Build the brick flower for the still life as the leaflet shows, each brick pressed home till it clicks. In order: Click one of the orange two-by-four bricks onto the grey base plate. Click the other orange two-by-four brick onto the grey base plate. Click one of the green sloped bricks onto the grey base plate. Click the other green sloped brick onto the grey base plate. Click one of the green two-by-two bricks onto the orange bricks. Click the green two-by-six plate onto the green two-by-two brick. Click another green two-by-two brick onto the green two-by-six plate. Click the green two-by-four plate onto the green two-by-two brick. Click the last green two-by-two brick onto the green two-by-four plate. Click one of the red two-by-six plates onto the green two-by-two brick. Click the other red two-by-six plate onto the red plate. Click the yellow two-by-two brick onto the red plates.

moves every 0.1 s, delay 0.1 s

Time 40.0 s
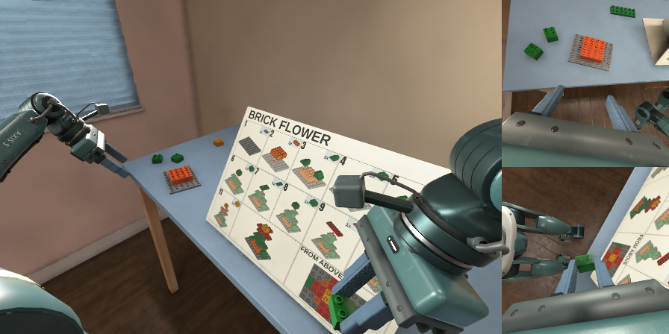C530 R530571285463593502506501600030e617543258 L414585388548584526548500412078e392557301 E524531

hold
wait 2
B500502499
B500505497
B500507495
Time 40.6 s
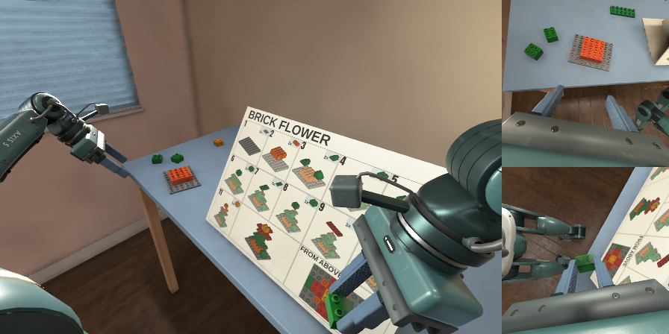C530 R530571286463593502506500600030e617543258 L414585388548584526548500412078e392557301 E524531

B500509493
B501512492
B501515491
R499500501 B501516489
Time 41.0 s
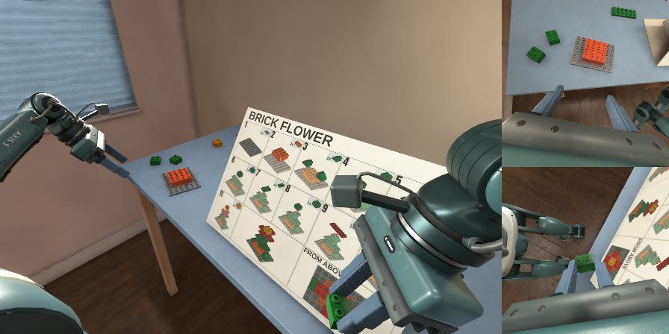C530 R530571286463593502506500600030e616543258 L414585388548584526548500412078e391557301 E524531

B501518487
B501520486
B501523485
B501525484
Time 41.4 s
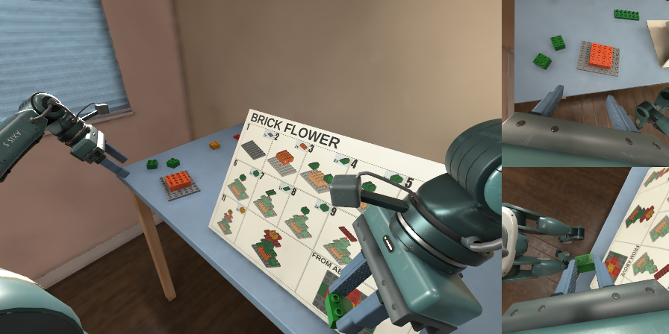C530 R530571286463593502506500600030e616543258 L414585388548584526548500412078e392557301 E524531

B501527482
B501528481
B501529480
B502531479
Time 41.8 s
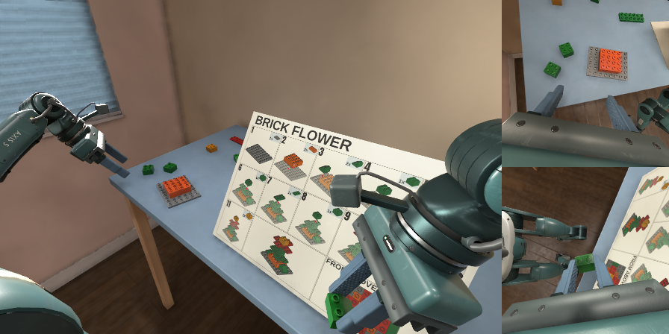C530 R530571286463593502506500600030e617543258 L414585388548584526548500412078e392557301 E524531

B502533478
R500500500 B502535477
B502536476
B502537475
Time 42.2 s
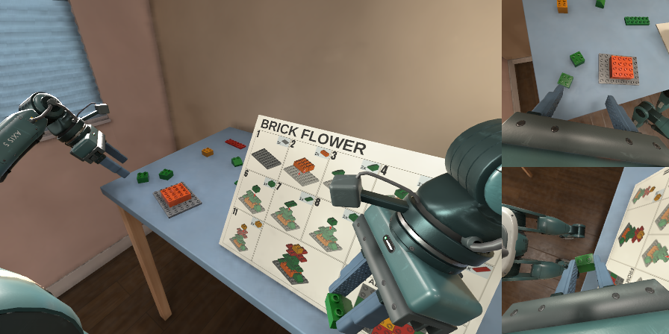C530 R530571286463593502506500600030e617543258 L414585388548584526548500412078e392557301 E524531

B502537474
B502538474
B502539474
B502540474
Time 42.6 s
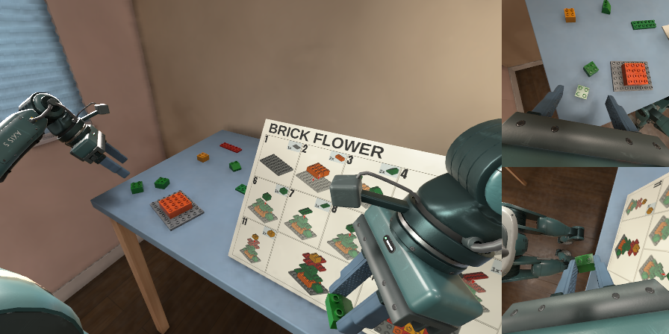C530 R530571286463593502506500600030e617543258 L414585388548584526548500412078e392557301 E524531

B502539473
B503539473
B503540473
B502540473
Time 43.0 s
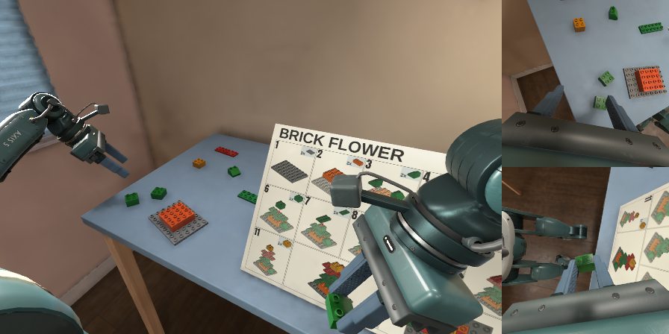C530 R530571286463593502506500600030e617543258 L414585388548584526548500412078e392557301 E524531

B502540473
B502539473
B502539474
B502539474
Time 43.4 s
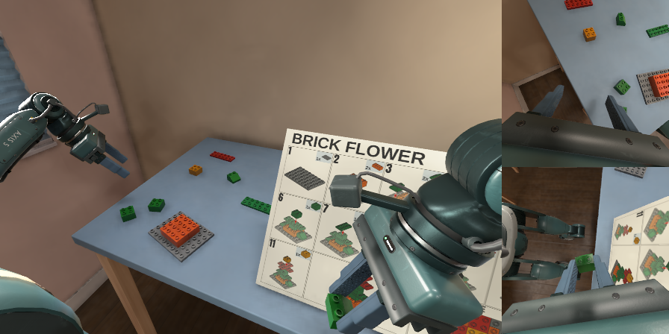C530 R530571286463593502506500600030e617543258 L414585388548584526548500412078e392557301 E524531

B502538475
B502536476
B502535476
B502534477
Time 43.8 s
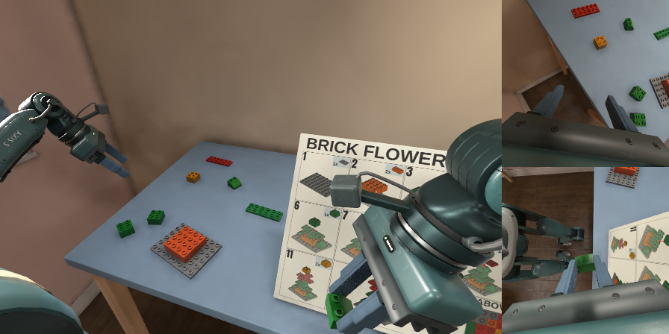C530 R530571286463593502506500600030e617543258 L414585388548584526548500412078e392557301 E524531

B502533478
B502531479
B501529480
B501528481
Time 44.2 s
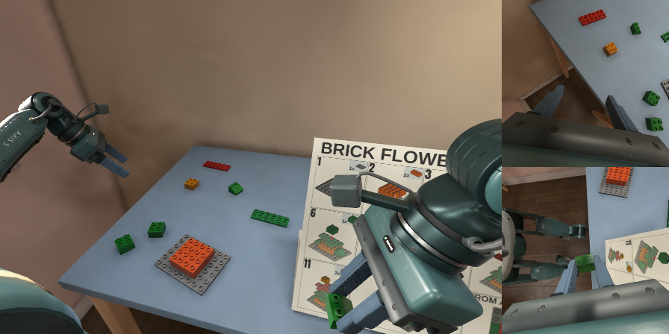C530 R530571286463593502506500600030e617543258 L414585388548584526548500412078e392557301 E524531

B501526482
B501524483
B501523485
B501521486
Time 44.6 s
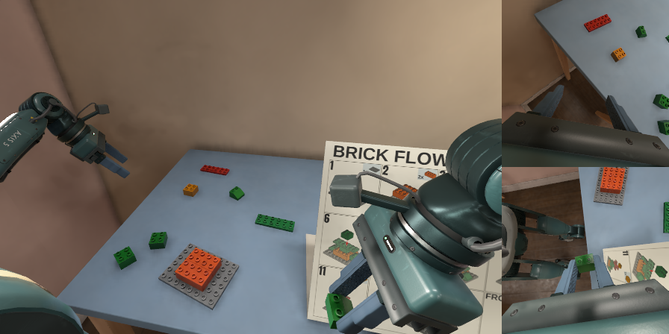C530 R530571286463593502506500600030e617543258 L414585388548584526548500412078e392557301 E524531

B501519488
B501516489
B501514491
B500511492
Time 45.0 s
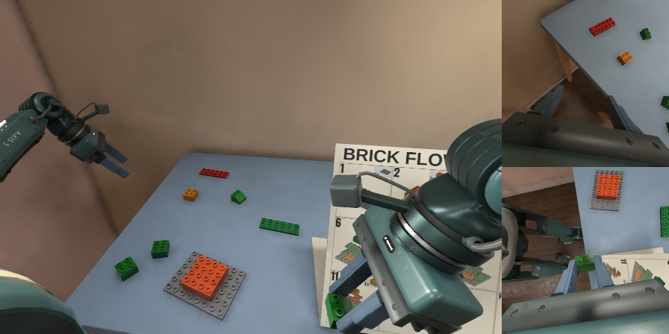C530 R530571286463593502506500600030e616543258 L414585388548584526548500412078e392557301 E524531

B500509494
B500507495
B500505497
hold
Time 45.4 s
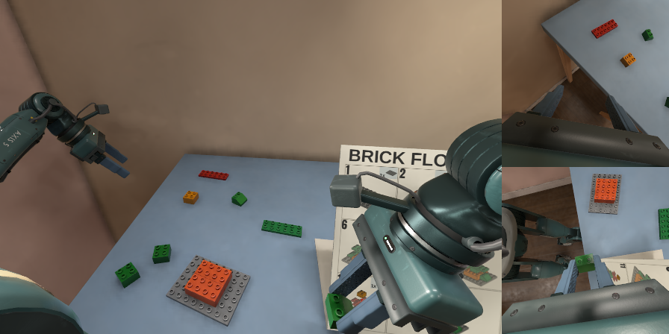C530 R530571286463593502506500600030e617543258 L414585388548584526548500412078e392557301 E524531

hold
hold
hold
R494503504500501500500
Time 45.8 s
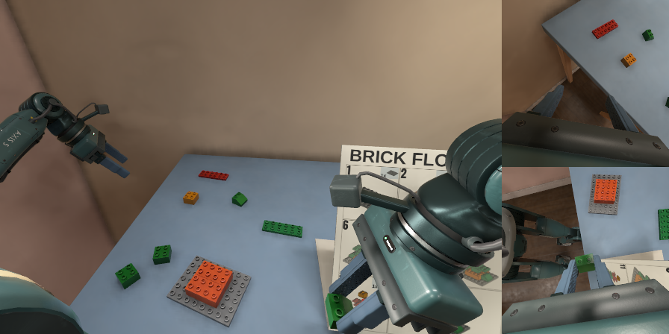C530 R530571286463593502506500600030e617543258 L414585388548584526548500412078e392557301 E524531

R488506508500503500500
R478510514500506500500
R470513519500508500500
R465516522500509499500
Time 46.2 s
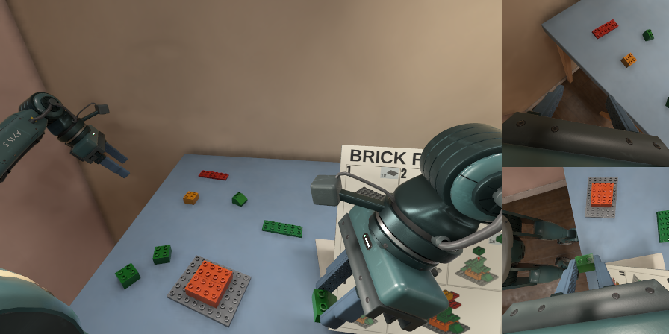C530 R524574289463593504511501599030e613543263 L414585388548584526548500412078e392557301 E524531

R464517523500510499500
R464517524501511500500
R464517524501510500500
R466517522500509500500
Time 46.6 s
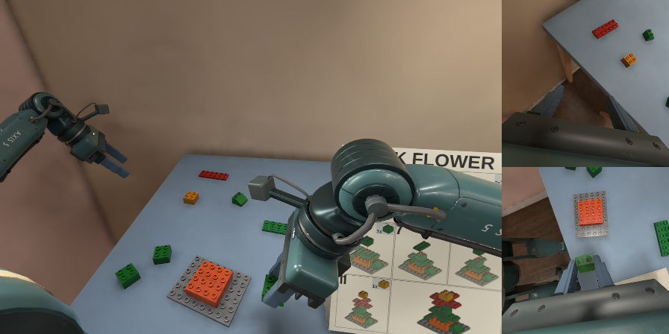C530 R509581299465593508526501597030e599544274 L414585388548584526548500412078e392557301 E524531

R469519520500509500500
R480517513501506501500
R491514506
R497510502500501500500
